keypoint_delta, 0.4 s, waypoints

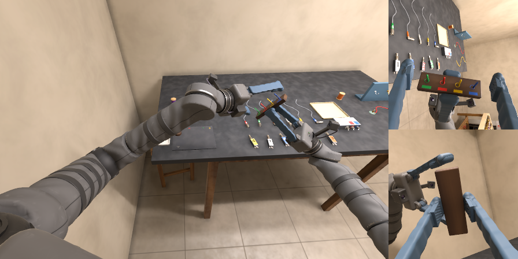R 259 365 477, -74 -54 40, 47 1 88, 32. L 218 339 494, 81 31 50, 47 -85 -24, 124. Camera 631, 0 69 72, 100 0 0

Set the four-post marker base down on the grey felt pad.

R500500500505500509495500491 L520514488503497500499504502
